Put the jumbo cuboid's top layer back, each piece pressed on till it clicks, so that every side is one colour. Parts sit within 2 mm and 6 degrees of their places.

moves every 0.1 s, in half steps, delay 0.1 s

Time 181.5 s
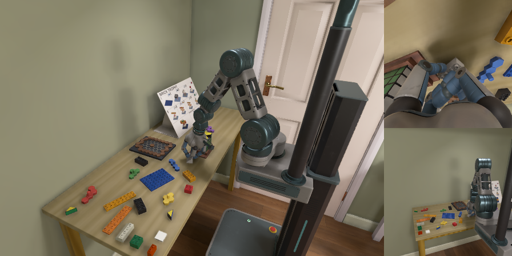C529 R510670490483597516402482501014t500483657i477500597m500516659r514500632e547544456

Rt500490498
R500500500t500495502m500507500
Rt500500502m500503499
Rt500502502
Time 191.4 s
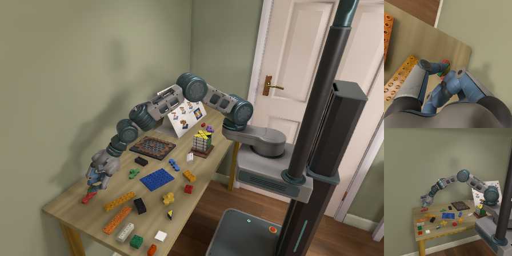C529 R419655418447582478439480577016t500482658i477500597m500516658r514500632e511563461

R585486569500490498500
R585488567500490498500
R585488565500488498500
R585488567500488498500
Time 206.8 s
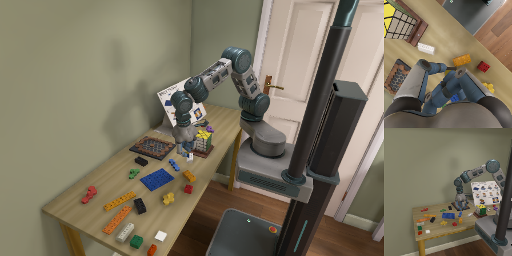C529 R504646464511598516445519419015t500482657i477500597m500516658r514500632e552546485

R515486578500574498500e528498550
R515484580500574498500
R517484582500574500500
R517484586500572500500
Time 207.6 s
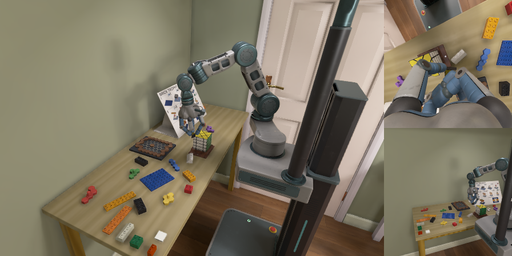C529 R512639501520598497403520515015t500482657i477500597m500516658r514500632e565544508

R521506576500542500500
R518520554500528500500
R512532532500514500500
R508532512e498514506
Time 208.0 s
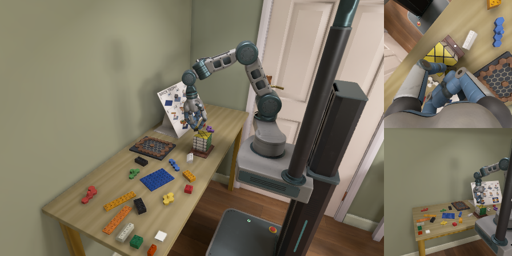C529 R516642515518598491411520541015t500482657i477500597m500516658r514500632e567544513

R504526502
hold
R500504500
hold
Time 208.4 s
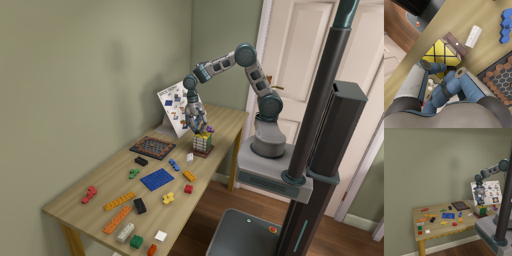C529 R517646516518598491411520541015t500482657i477500597m500516658r514500632e567546514

hold
R500502498502500500500
R500506498
R502506496502500500500
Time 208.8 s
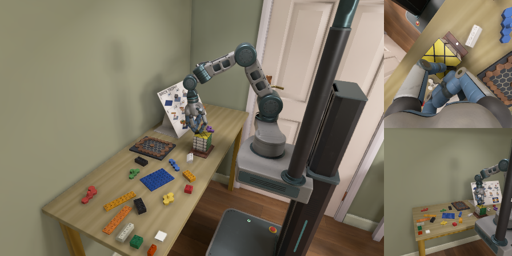C529 R517647516518598492411520541015t500482657i477500597m500516658r514500632e567546513

R504504498
R502502498
R502502498
hold
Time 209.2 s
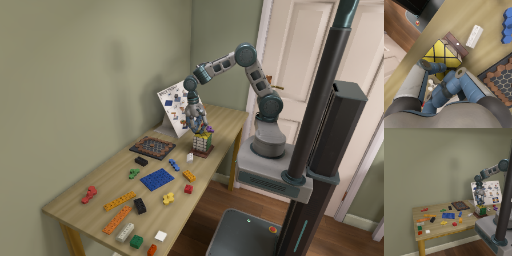C529 R518648516518598493411519542015t500482657i477500597m500516658r514500632e567546513

hold
hold
Rt500489500m500507500
Rt500489499
Rt500490498m500507500
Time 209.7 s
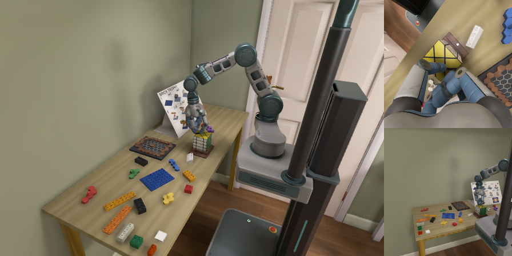C529 R518648516518598493411519542017t500481657i477500597m500517657r514500632e567546513

Rt500496500m500508500
Rt500501501m500505500
Rm500503500
Rt500503501
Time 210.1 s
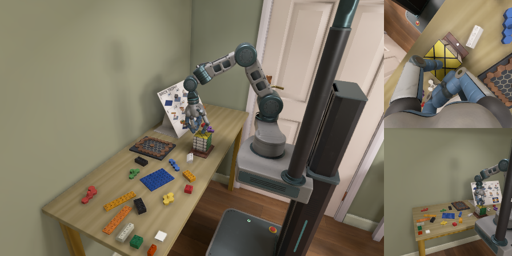C529 R518648516518598493411519542036t500472657i477500597m500526657r514500632e567546513

hold
hold
hold
R494496504500500498500
R488492508498500496500
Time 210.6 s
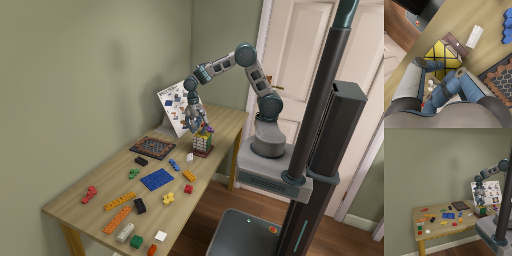C529 R518648516518598493411520542034t500474657i477500597m500526657r514500632e566546513

R478494512496500492500
R474500514496500490500
R478508512496500490500
R484512508
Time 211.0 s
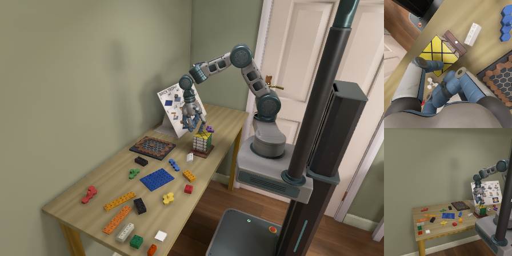C529 R513647518524597490413526541034t500474657i477500597m500526657r514500632e559549516

R492514504498500498500
R498514500
R500514500
R502518498t500499501
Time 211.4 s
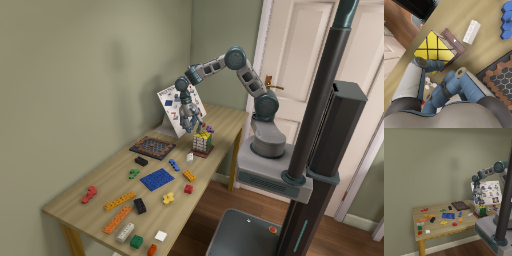C529 R512649519526596489413528541033t500474657i477500597m500526657r514500632e556551516

R502524498
R502528498t500499502
Rt500498503
Rt500498504
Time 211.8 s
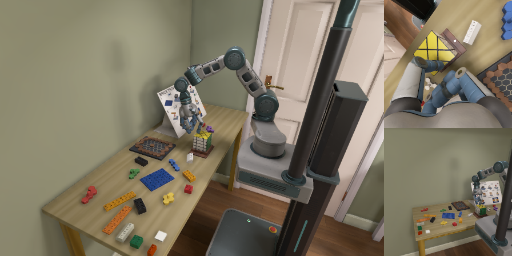C529 R512650519527596488413529540034t500474657i477500597m500526657r514500632e555551517

Rt500498505
hold
R504528498t500497503
R504524498
